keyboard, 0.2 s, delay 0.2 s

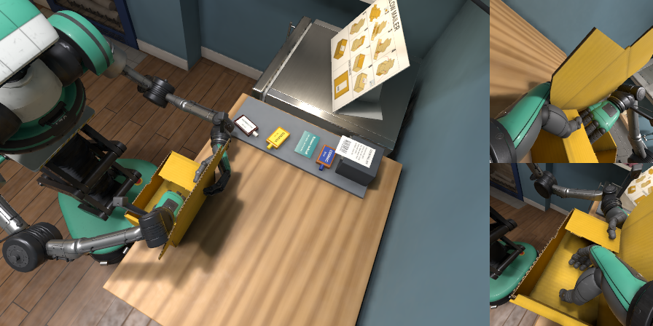R -189 849 298, -32 95 6, 43 9 90, 55, tips 15 12 124, 21 82 125, 4 82 126, -12 83 121, -27 84 109. L -75 793 361, -68 8 -73, -73 -13 67, 26, tips 20 -28 123, 21 -68 125, 4 -70 125, -13 -70 123, -28 -68 109. Base. Camera 1724, 6 87 48, 100 -6 0

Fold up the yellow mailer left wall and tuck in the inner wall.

R> a5 r33 w6 k1 q1 l9 z3 thumb 0 -1 0 index 0 0 -1 middle 0 1 0 ring 3 -5 0 little 0 1 0 L> z6 index 0 2 0 middle 0 2 0 ring 0 -3 0
